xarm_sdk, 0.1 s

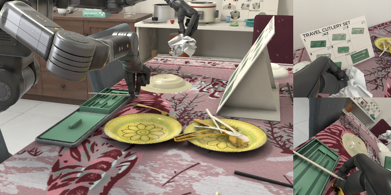R 393 -40 783, 1 -1 -100, 28 96 -1, 1, tips 15 38 124, 24 54 125, 7 55 125, -10 41 58, -21 40 53. L 579 154 954, -13 -41 -90, -95 30 0, 0, tips 15 -41 125, 24 -50 126, 3 -46 125, -10 -43 56, -22 -42 51. Base. Camera 479 -1302 1197, -3 95 -32, 100 3 -1
right.set_servo_cartesian([393.0, -39.8, 782.5, -179.6, 0.7, 163.6])
right.set_gripper_position(11)
right.move_thumb(15.0, 38.5, 123.9)
right.move_index(23.6, 54.0, 125.2)
right.move_middle(7.2, 55.3, 124.6)
right.move_ring(-10.0, 41.1, 58.3)
right.move_little(-21.4, 40.5, 53.2)
left.set_servo_cartesian([579.3, 153.6, 953.9, -179.7, -25.3, -107.6])
left.set_gripper_position(0)
left.move_thumb(14.9, -41.3, 124.9)
left.move_index(24.4, -50.3, 125.7)
left.move_middle(3.0, -46.3, 125.3)
left.move_ring(-10.4, -42.6, 56.1)
left.move_little(-21.9, -42.0, 50.9)
base.move(0.0, 0.0, 0.0)

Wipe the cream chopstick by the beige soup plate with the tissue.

right.set_servo_cartesian([392.8, -39.9, 782.7, -172.2, 0.6, 163.7])
right.set_gripper_position(4)
right.move_thumb(17.1, 54.4, 117.9)
right.move_index(21.6, 45.5, 121.7)
right.move_middle(6.1, 47.5, 120.7)
right.move_ring(-10.0, 41.4, 56.7)
right.move_little(-21.0, 40.6, 52.1)
left.set_servo_cartesian([579.3, 153.4, 954.0, -179.7, -25.3, -107.6])
left.move_thumb(17.2, -60.3, 117.5)
left.move_index(21.2, -41.2, 122.2)
left.move_middle(4.8, -39.2, 121.0)
left.move_ring(-10.1, -42.2, 56.2)
left.move_little(-21.4, -41.7, 50.4)
base.move(0.0, -0.1, 0.0)
